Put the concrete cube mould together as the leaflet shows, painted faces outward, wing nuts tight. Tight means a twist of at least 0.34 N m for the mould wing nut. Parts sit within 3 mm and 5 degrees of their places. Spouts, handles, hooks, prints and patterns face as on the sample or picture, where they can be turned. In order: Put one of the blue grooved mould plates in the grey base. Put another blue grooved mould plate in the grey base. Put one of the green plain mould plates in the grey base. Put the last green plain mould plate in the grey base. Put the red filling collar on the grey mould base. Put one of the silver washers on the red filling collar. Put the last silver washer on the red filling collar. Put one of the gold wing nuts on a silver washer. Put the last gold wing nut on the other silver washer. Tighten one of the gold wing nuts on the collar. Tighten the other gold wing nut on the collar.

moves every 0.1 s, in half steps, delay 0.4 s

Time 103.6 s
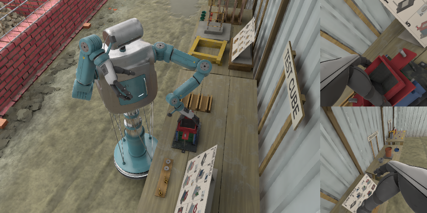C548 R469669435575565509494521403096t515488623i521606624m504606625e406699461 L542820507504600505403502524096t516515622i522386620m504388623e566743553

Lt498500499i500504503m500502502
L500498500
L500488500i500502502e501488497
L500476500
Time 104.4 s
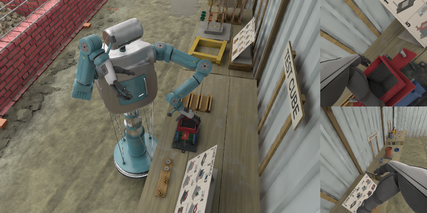C548 R469669435575565509494521403096t515488623i521606624m504606625e406699461 L542819507504600505403502524096t515526615i521380615m504380617e566742553

L518458492
L523456488
L520464491e506474511
L516476492
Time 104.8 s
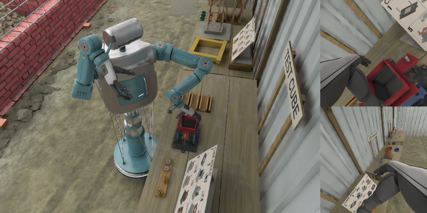C548 R469669435575565509494521403096t515488623i521606624m504606625e406699461 L542812506504600505403503524096t515526615i521381616m504380617e567739554

hold
L504496499
hold
L500500500
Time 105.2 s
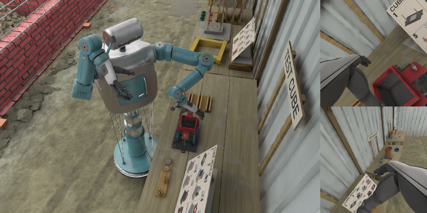C548 R469669435575565509494521403096t515488623i521606624m504606625e406699461 L546804505504600505403502524096t515526615i521381616m504380617e569734557

hold
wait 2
L500502500
hold
hold
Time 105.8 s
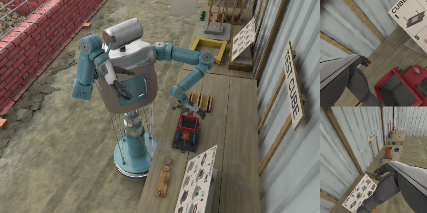C548 R469669435575565509494521403096t515488623i521606624m504606625e406699461 L547802504504600506403502524096t515526615i521381616m504380617e569733558

hold
R500494500 L500494500e500512506
R499482503e501482502 L500482500e499528517
R499464504e502466506 L500464500e496534527
R499452503e505454509 L500452500e492528526
R500446500e506448511 L501448502499500498500e487522523
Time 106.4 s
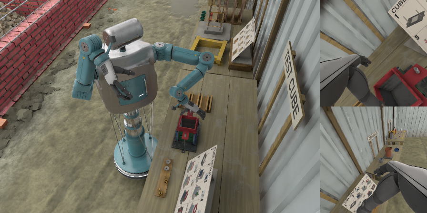C548 R469669435575565509494521403096t515488623i521606624m504606625e406699461 L547803504504600506403502524096t515526615i521381616m504380617e569733557

R501452497e505452509 L500452500e486516520
R501460497e504460505 L499460498e480516517
R501474497e501474497 L499472498e480514515
Le487510511
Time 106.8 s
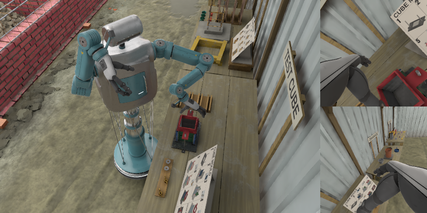C548 R468662436575565509494521403096t515488623i521606624m504606625e406693462 L547795504504600506403502524096t515526615i521381616m504380617e568738562

hold
L500502500
hold
L500498500
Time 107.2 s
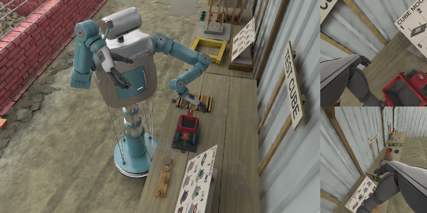C548 R469653435575565509494521403096t515488623i521606624m504606625e407684463 L547787504504600506403503524096t515526615i521381616m504380617e564742566

hold
B500499503
B501496509
B502492517
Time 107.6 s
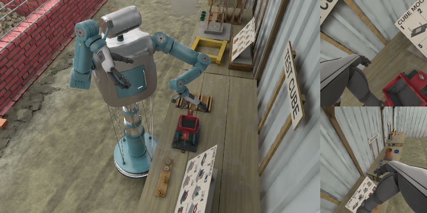C548 R469653435575565509494522403096t515488623i521606624m504606625e407684463 L548787504504600506403503524096t515526615i521381616m504380617e564742566

B503489526
B504486535
B505483542
B506480549
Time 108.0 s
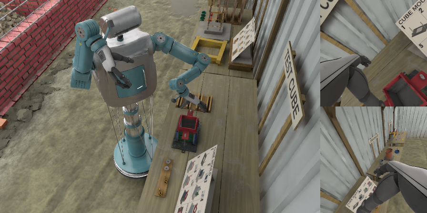C548 R470653435575565510495521402096t515488623i521606624m504606625e408684462 L548787505504600506403503522096t515526615i521381616m504380617e563742567

B507477556
B508474562
B509472567
B509471571
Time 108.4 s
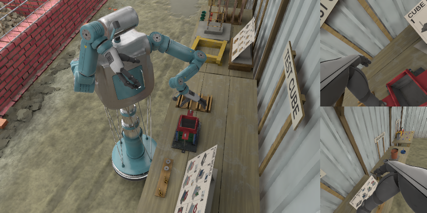C548 R478653435574565518505521402096t515488623i521606624m504606625e413684455 L548787512504600506401503512096t515526615i521381616m504380617e557742576

B510470574
B510469577
B510468579
B510468579
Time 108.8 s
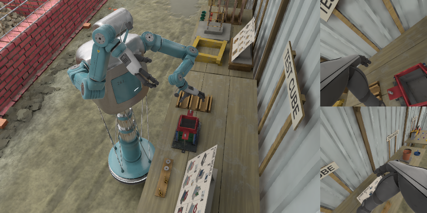C548 R493653436569565532523521405096t515488623i521606624m504606625e426684444 L548787526503600506400503493096t515526615i521381616m504380617e544742590

B511468579
B511468577
B510469575
B509471572
